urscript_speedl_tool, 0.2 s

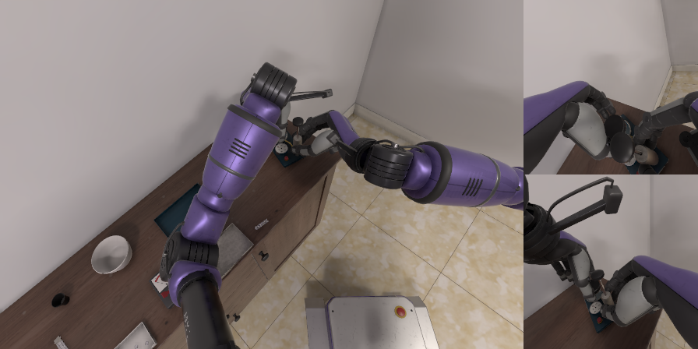R 56 672 520, -70 67 25, 33 0 94, 23, tips 27 56 217, 42 104 219, 11 105 219, -18 75 98, -39 73 89. L -21 677 607, 0 100 0, 22 0 -98, 80, tips 27 -28 218, 42 -134 220, 11 -135 220, -17 -71 115, -37 -69 105. Camera 747, -9 85 51, 99 11 0

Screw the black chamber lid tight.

speedl(in_tool([0.000, 0.000, 0.000, 0.00, 0.00, 0.00]), a=5) # right
rq_move(243) # right
set_thumb([0.000, 0.000, 0.000]) # right
set_index([0.000, 0.000, 0.000]) # right
set_middle([0.000, 0.000, 0.000]) # right
set_ring([0.000, 0.000, 0.000]) # right
set_little([0.000, 0.000, 0.000]) # right
speedl(in_tool([0.000, 0.000, 0.000, 0.00, 0.00, 0.00]), a=5) # left
rq_move(139) # left
set_thumb([-0.001, -0.003, 0.000]) # left
set_index([0.000, 0.019, 0.000]) # left
set_middle([0.000, 0.022, 0.000]) # left
set_ring([0.000, 0.000, 0.000]) # left
set_little([0.000, 0.000, 0.000]) # left
